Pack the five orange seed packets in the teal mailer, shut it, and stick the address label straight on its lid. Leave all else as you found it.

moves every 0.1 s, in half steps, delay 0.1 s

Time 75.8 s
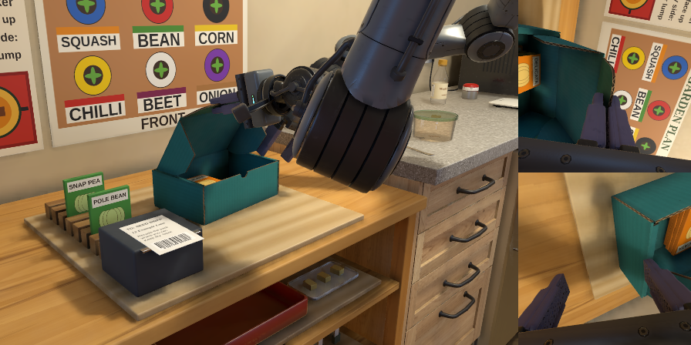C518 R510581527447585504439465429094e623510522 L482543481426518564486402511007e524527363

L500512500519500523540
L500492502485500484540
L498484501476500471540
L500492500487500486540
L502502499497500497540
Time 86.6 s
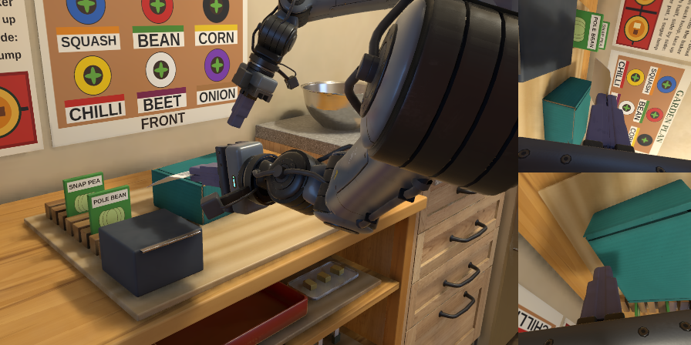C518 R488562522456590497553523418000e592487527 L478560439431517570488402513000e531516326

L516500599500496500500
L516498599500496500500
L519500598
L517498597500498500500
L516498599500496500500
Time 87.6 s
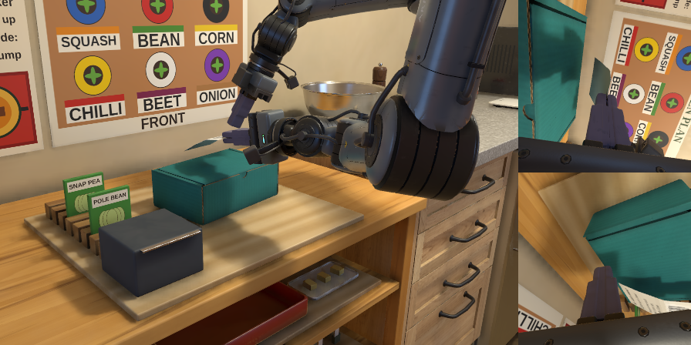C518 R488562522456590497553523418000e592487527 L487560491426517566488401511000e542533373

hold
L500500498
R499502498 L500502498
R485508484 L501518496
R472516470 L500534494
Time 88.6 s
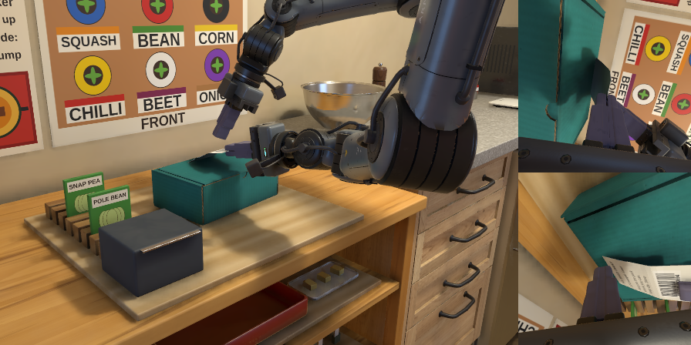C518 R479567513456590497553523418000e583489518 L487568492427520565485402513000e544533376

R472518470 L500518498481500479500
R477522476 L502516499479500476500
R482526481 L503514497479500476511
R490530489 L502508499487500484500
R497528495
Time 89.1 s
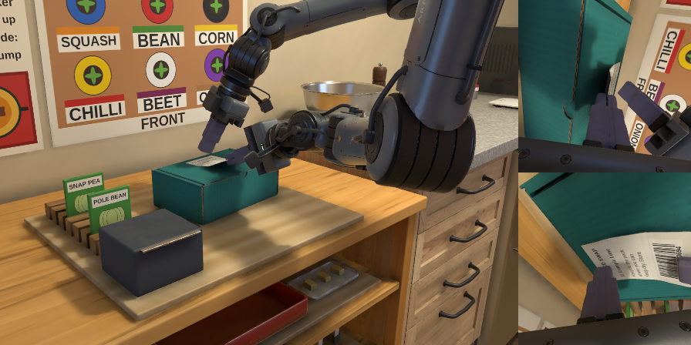C518 R472574505456590497553523418000e574490507 L488573492434546559466411531000e543533376

R502518500 L502498499
L505496497
L516490485
R502504500 L525482473500500500529
R507494498 L523476456499500498500
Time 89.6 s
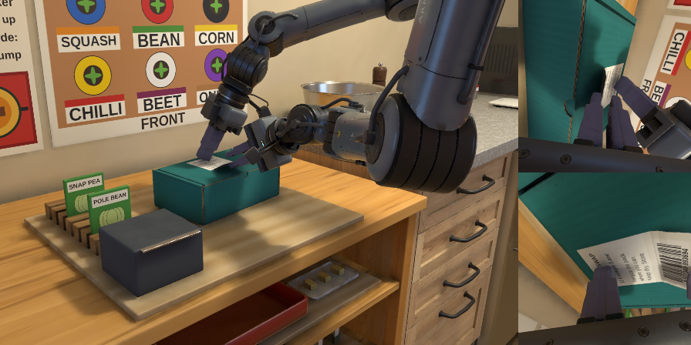C518 R472576505456590497553523418000e574490506 L490571490434547559465412531018e544533372

R513484491 L509468438495500497500
R524486477 L497462423493500494500
R534494470 L487456414494498492500e479484420
R529512476 L484454409492500492500e475480417
R513524489 L484456416492500492500e480478423
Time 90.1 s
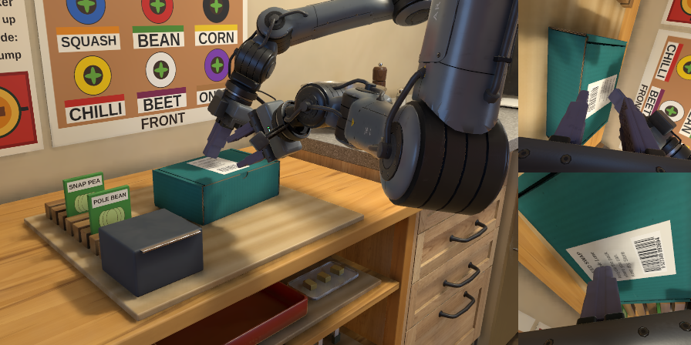C518 R477574500456590497553523418000e580493512 L491562472436553556461415535040e542531357

R503518495 L490474448
R501504496 L496492484
R506490493
R511480488 L500500502500500500500
R526484480e520502519
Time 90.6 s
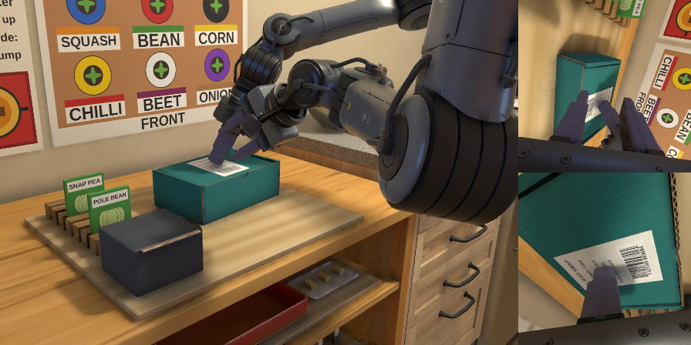C518 R479576498456590497553523418000e582495512 L489556460438557554457418538040e539528346

R536496470e528510519
R529514474e521514507
R514526487
R503518497
L500500500
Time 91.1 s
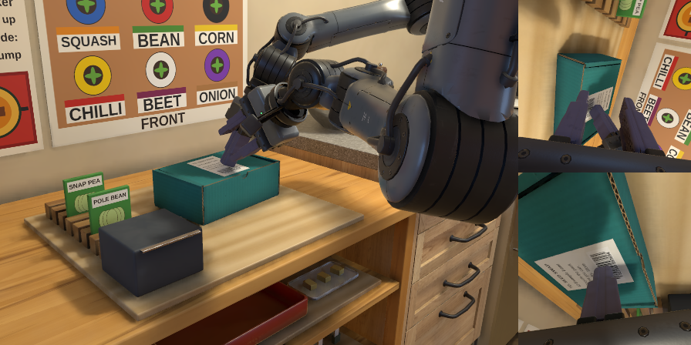C518 R486577493456590497553523418000e587497515 L489556461439557554457418538040e539528346

hold
hold
R502478500
R506452501500500498540
R516438508501500496500
R532438512500500494500
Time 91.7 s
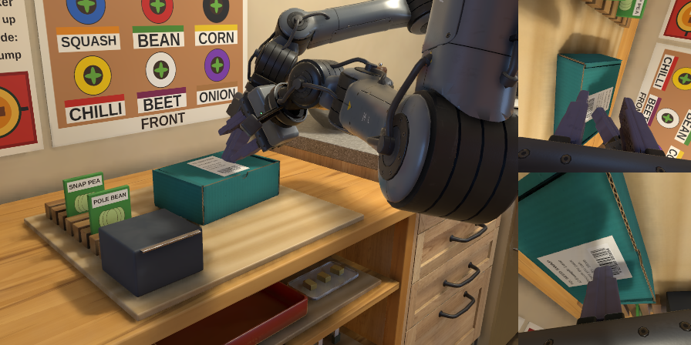C518 R487572493457590497553523418000e588496517 L489556461439557554457418538040e539528346

R546440516500500492500
R548444516501500490500
R530466512
R511490505
hold
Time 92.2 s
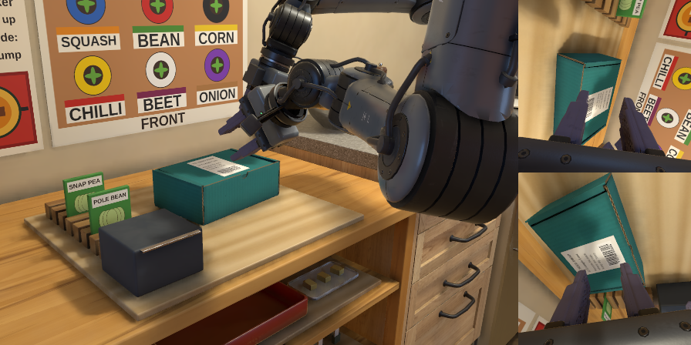C518 R497557497462593498554520418040e592492524 L489556461439557555457418538040e539528346

hold
hold
hold
hold
hold
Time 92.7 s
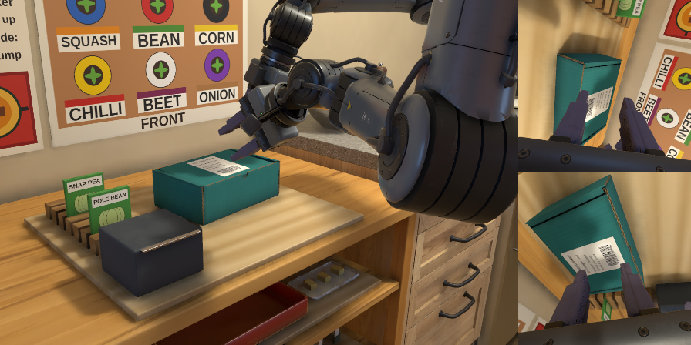C518 R497557496463593498554520418040e592492524 L489556461439557554457418538040e539528346

hold
hold
hold
hold
hold
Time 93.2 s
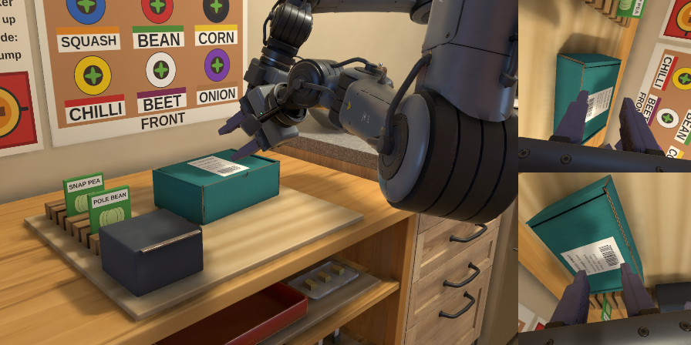C518 R497557496463593498554520418040e592492524 L489556461439557554457418538040e539528346

done
